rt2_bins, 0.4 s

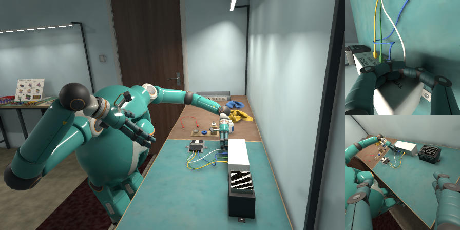R 330 -333 368, 29 73 -61, 73 -59 -35, 126, tips 0 -75 146, 12 74 147, -12 74 147. L 509 208 39, 12 -69 -72, -12 70 -70, 1, tips 0 10 128, 12 -3 131, -12 -12 132. Base. Camera 701 -926 631, -37 87 -31, 93 37 -7

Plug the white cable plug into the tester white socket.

0 128 128 128 128 128 128 0 128 128 128 128 128 128 128 128 128 125 128 128 128 129 127 255 128 128 128 128 128 128 128 128 128 128 128 128
